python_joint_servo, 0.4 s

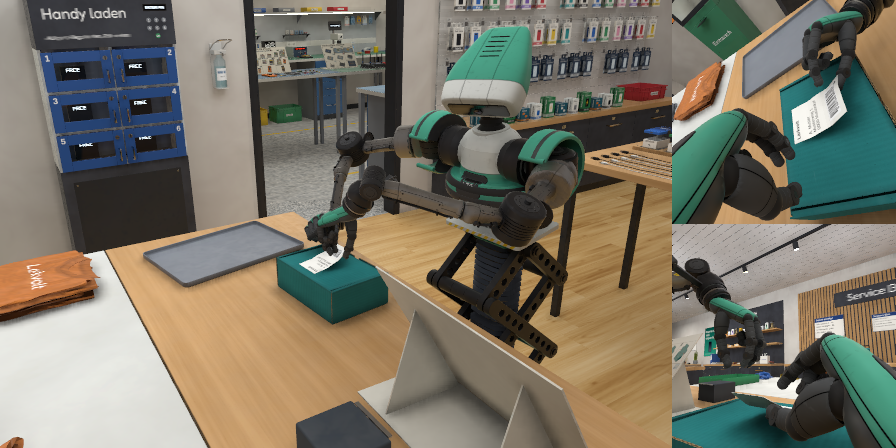R joints 80 66 -104 108 73 39 33, 533 -110 128, 37 87 -33, 64 2 77, 9, tips 15 29 125, 15 63 125, 7 44 74, -10 40 66, -21 39 60. L joints 87 25 -62 71 -88 75 147, 600 27 168, 1 -2 -100, -27 96 -2, 24, tips 15 -27 124, 23 -66 125, 6 -67 125, -10 -40 66, -21 -39 59. Torso joints 221. Base. Camera 1308 1048 706, -53 -77 -35, -82 57 -2
right.servo_j([1.388, 1.160, -1.819, 1.878, 1.274, 0.675, 0.573])
right.gripper.move(0.009)
right.move_thumb(0.015, 0.029, 0.125)
right.move_index(0.015, 0.063, 0.125)
right.move_middle(0.007, 0.044, 0.074)
right.move_ring(-0.010, 0.040, 0.066)
right.move_little(-0.021, 0.039, 0.060)
left.servo_j([1.511, 0.434, -1.087, 1.239, -1.529, 1.306, 2.559])
left.gripper.move(0.024)
left.move_thumb(0.015, -0.027, 0.124)
left.move_index(0.023, -0.066, 0.125)
left.move_middle(0.006, -0.067, 0.125)
left.move_ring(-0.010, -0.040, 0.066)
left.move_little(-0.021, -0.039, 0.059)
torso.move(0.221)
base.move(0.000, 0.000, 0.000)

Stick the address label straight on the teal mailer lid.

right.servo_j([1.402, 1.156, -1.829, 1.866, 1.238, 0.653, 0.611])
right.move_index(0.016, 0.063, 0.125)
right.move_middle(0.006, 0.044, 0.074)
left.servo_j([1.515, 0.349, -1.132, 1.221, -1.627, 1.200, 2.739])
left.move_thumb(0.015, -0.028, 0.124)
left.move_middle(0.006, -0.066, 0.125)
